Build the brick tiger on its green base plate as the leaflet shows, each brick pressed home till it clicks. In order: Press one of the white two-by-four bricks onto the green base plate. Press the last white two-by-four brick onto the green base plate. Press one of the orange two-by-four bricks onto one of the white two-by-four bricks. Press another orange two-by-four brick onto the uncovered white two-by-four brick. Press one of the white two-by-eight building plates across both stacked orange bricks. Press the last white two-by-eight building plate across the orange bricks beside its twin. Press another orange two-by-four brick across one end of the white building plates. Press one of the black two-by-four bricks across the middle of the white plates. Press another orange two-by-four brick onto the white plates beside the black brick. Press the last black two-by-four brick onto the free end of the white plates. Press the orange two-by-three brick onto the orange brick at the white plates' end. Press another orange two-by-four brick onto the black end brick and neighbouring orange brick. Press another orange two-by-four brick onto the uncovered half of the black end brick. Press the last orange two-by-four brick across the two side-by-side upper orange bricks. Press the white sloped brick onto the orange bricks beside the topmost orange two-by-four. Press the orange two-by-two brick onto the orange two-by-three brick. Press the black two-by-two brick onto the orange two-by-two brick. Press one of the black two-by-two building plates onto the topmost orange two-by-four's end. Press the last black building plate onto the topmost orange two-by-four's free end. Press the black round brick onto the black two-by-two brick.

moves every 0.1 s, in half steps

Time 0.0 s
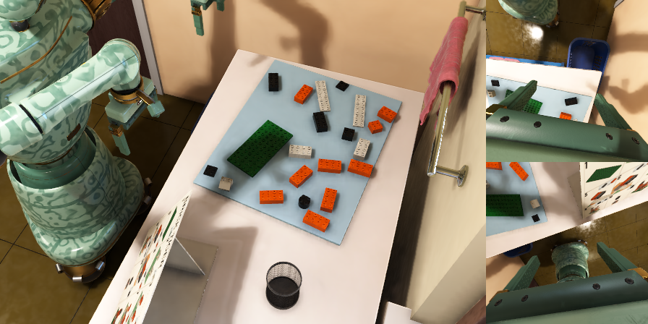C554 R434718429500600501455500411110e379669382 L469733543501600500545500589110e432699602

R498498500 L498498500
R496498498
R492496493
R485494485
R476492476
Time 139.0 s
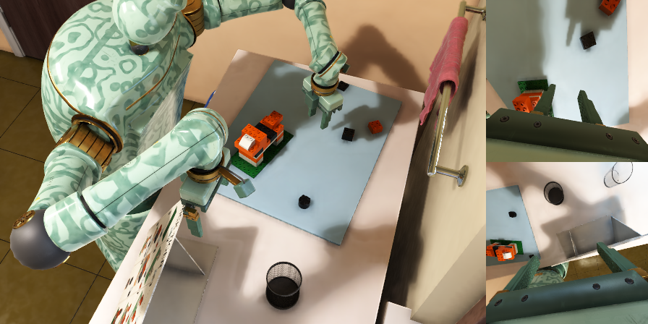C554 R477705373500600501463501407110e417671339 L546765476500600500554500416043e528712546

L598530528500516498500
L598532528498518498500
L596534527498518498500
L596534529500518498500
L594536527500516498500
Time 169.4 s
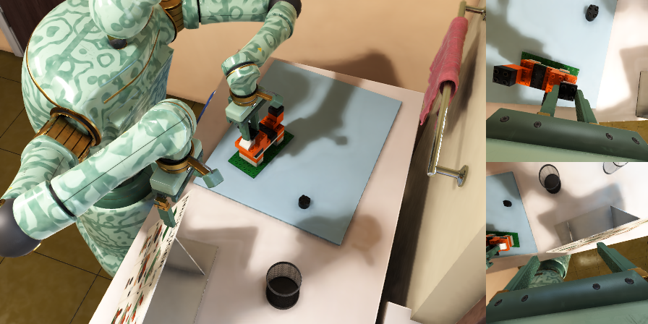C554 R464705378500600501463501407110e404671344 L499758459510599493441500419031e519710529

L555512512500514498500
L532518506500508498500
L514512503
L502504502500502500500
hold
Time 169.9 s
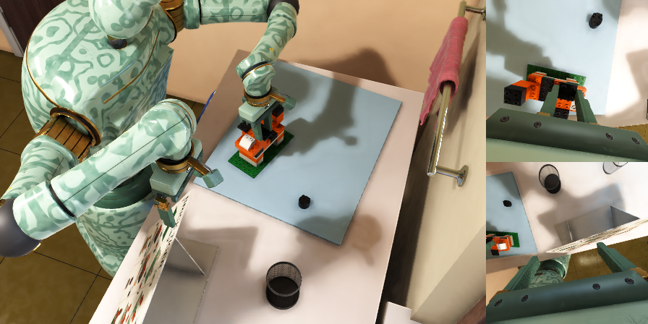C554 R464705378500600501463501407110e404671344 L506760461510599493437501423031e519715534

hold
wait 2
L500506500
L500514498502498502500
L498514500
L498508500
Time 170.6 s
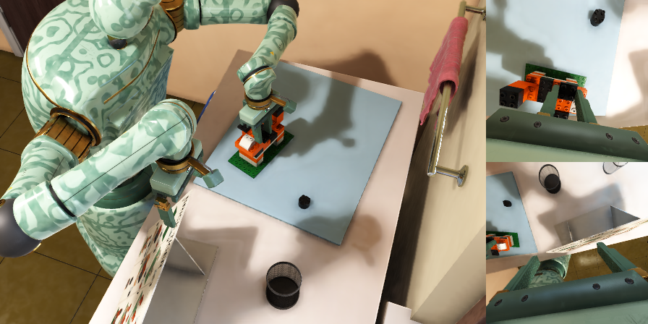C554 R464705378500600501463501407110e404671344 L506763461509599494437501422031e519717534

hold
hold
L500500500
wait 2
L500500502
hold
L498502502
L498504500
L498508500
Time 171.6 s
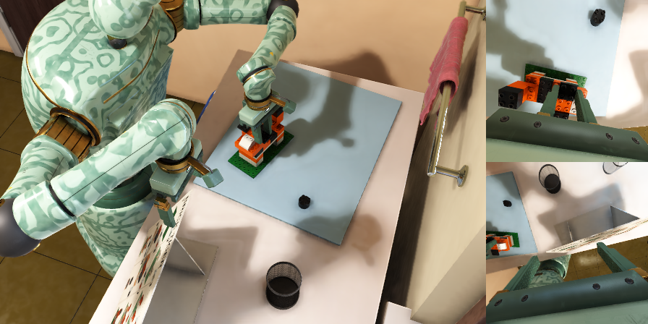C554 R464705378500600501463501407110e404671344 L506763461510599494437501422031e518717534

L500514500
L500520500
L498522500
L498528500
hold
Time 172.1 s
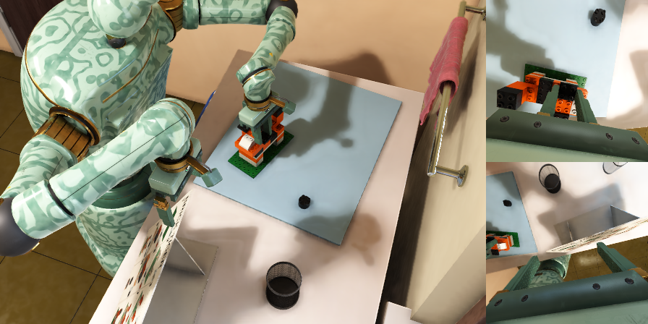C554 R463705378500600501463501407110e404671344 L506764461510599493437501422031e518718534

hold
L498514502
L498502500500500502510
L498500500500500502509
hold
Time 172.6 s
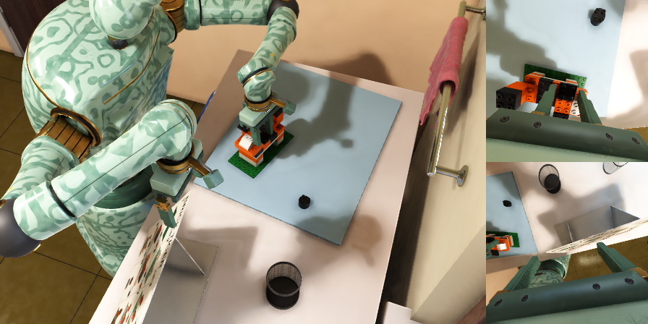C554 R464705378500600501462501407110e404671344 L506764460509599493437501422040e519718534

hold
L500494500
L502478496
L509462489502498500500
L527472466502496502500
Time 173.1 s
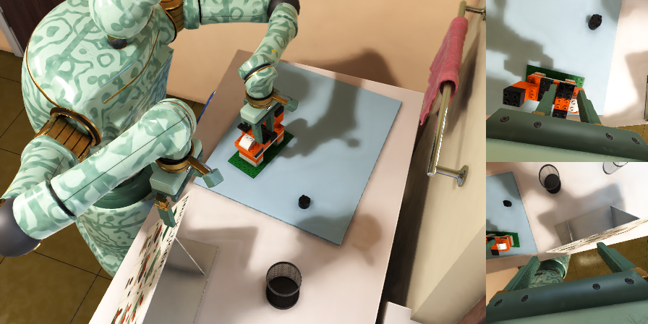C554 R464705378500600501463501407110e404671344 L507759458509599494438501422040e519714532

L543496443504496504504
L552520430504496504500
L554534428504494504500e493536431
L551544432502494504500
L549548432502496504500
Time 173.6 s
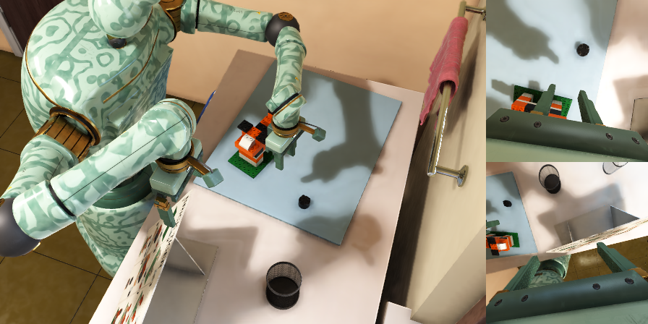C554 R464705378500600501463501407110e404671344 L521766440504600498442501419044e518719515

L549552434502496504500
L547554435502496502500
L540552445500496502500
L534548454500496500500
L522542470
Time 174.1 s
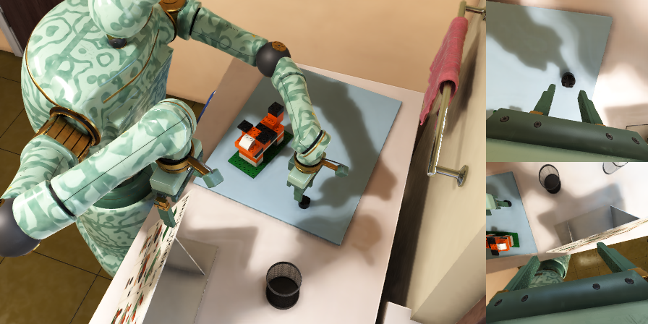C554 R464705378500600501463501407110e404671344 L532780426500600501445500417044e512727496

L511532485
L504518494
L500506498500500500500
L500500500
hold
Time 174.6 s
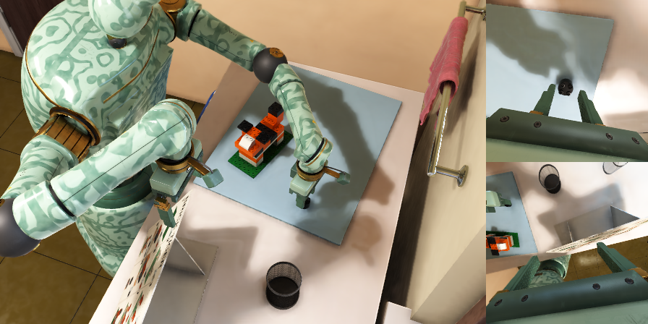C554 R464705378500600501463501407110e404671344 L533783424500600501445500417044e510729493

L500500502
L498504504498498500500
L495512508
L498522506
L500528502
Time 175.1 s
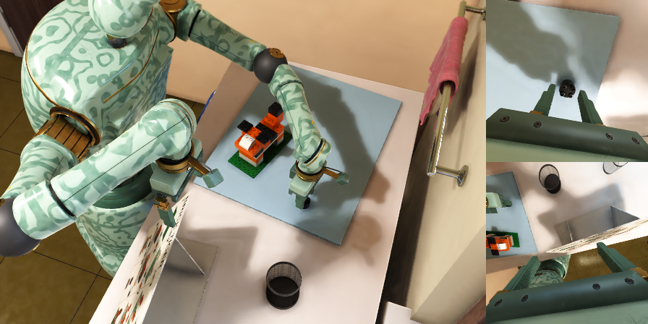C554 R464705378500600501463501407110e404671344 L533788425500600500445500416044e509732494

L498524500
L498516500
hold
hold
hold
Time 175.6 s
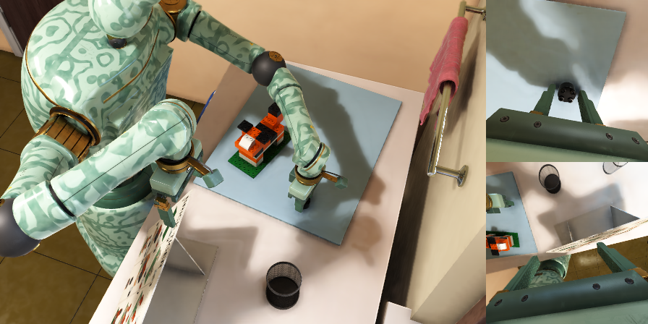C554 R464705378500600501463501407110e404671344 L533790425500600500445500416044e509733494

L500498502500500500460
L500500502500500500460
L500500500500500500469
hold
L497490508
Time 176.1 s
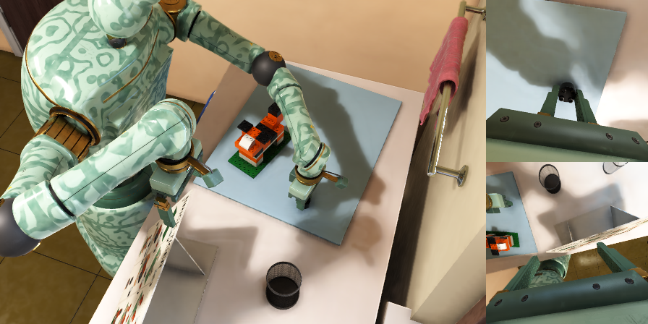C554 R464705378500600501463501407110e404671344 L533790425500600500445500416030e509733494

L492472523500502500500
L484454545
L479442565500504500500
L476436576
L476436582502504502500
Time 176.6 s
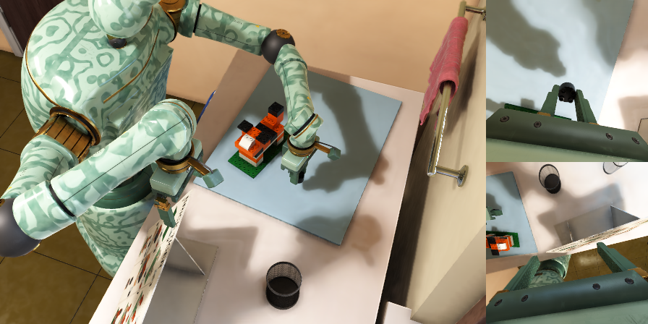C554 R464705378500600501463501407110e404671344 L528776440501600499443500418030e515728510

L475436584504504502500
L473436586504504502500
L473438586502504502500
L473440586502504500500
L473442588502506500500
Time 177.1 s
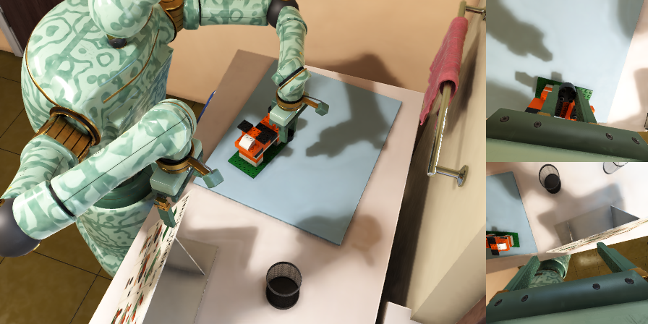C554 R464705378500600501463501407110e404671344 L521760463502600500440501420030e518717532

L473442590
L473450586502504502500
L476462582502504502500
L481484565
L487508539502502500500
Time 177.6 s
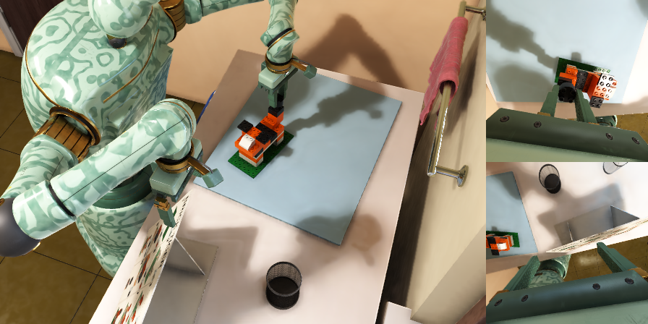C554 R464705378500600501463501407110e404671344 L515751483501600500437501422030e514709553

L493518517
L498512506
L500502502
hold
hold
L500508500
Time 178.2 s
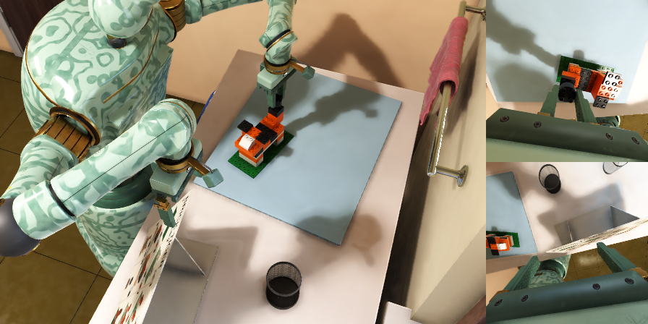C554 R464705378500600501463501407110e404671344 L515754484501600501437501422030e513711555

L500516502498500502500
L498516502
L498508500
hold
L500500500
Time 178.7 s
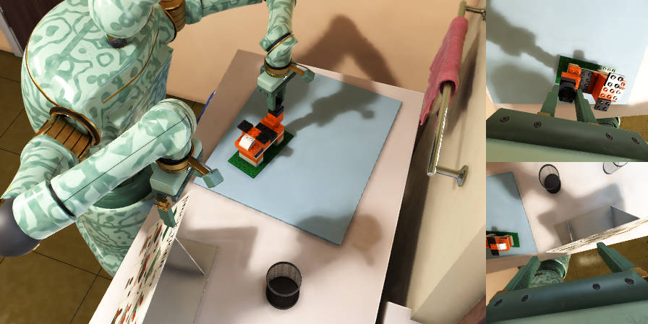C554 R464705378500600501463501407110e404671344 L515757484501600500437500422030e513713556

L500502500
hold
L500500502
hold
hold
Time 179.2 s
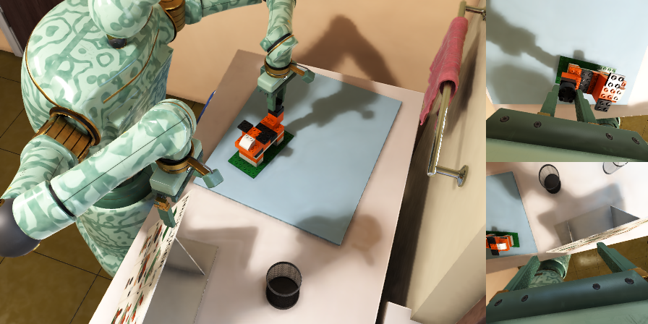C554 R464705378500600501463501407110e404671344 L515757484500600499437500422030e513714556

L498500502
L498502502
L500506500
L500512500
L500518500
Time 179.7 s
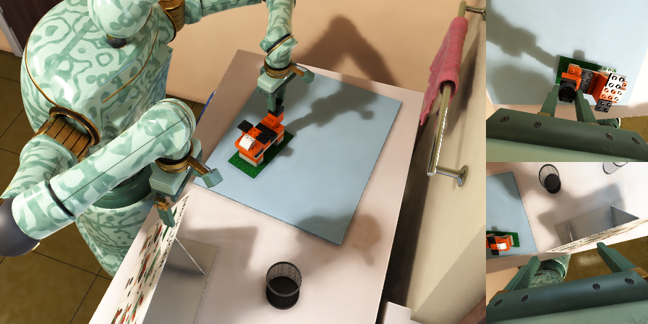C554 R464705378500600501463501407110e404671344 L515758484501600500437500422030e512714556

L500522500
L500524500
L500526500
hold
hold
L500512502
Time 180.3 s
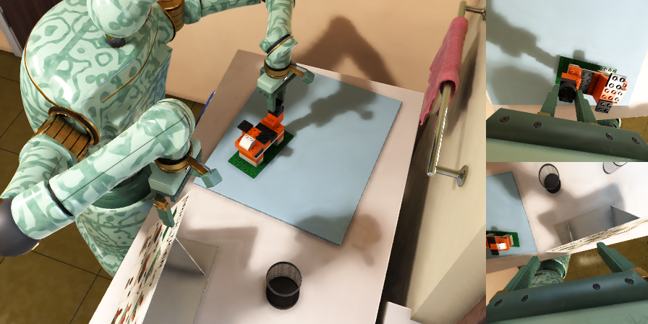C554 R463705378500600501463501407110e404671344 L515758484501600499437500422030e512714556

L500502502500500500510
L500500500
L498498500
hold
L498496500
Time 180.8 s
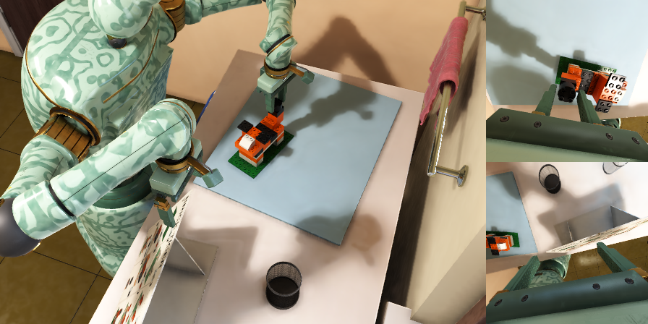C554 R464705378500600501463501407110e404671344 L515758484501600499437500422040e513714556

L500482500
L500464502500500500540
L502450504500500500540
L505442510500500500540
L514442527500500500529
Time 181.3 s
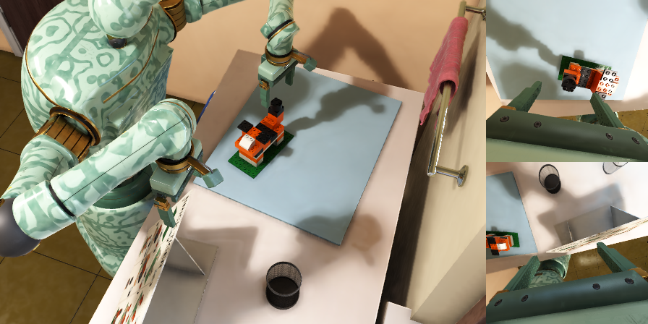C554 R464705378500600501463501407110e404671344 L516746486501600499437500423107e512708557

L523446546
L531460565
L536472577
L536484575
L531492563502500500500
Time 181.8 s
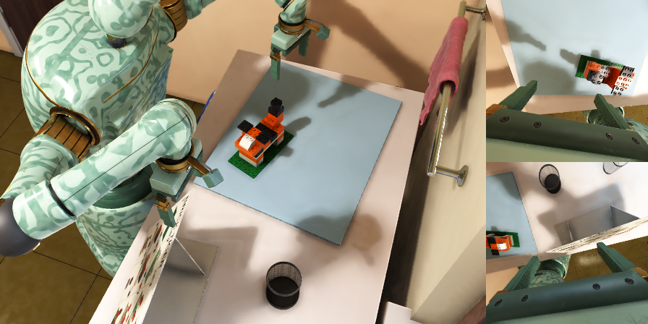C554 R464705378500600501463501407110e404671344 L524738504501600499437500422110e505704570

L523498544
L514500527
L505500512
hold
hold
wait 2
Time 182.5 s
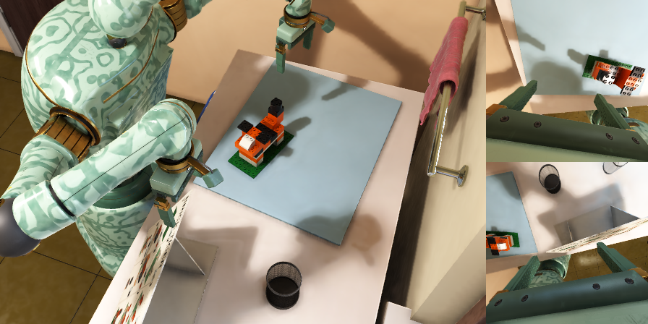C554 R464705378500600501463501407110e404671344 L527738509501600500437500422110e502704574

hold
hold
hold
hold
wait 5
L500498502
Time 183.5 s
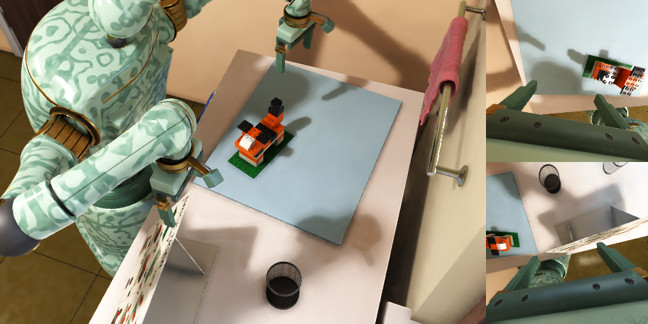C554 R464705378500600501463501407110e404671344 L527738509501600500437500422110e502704574

done
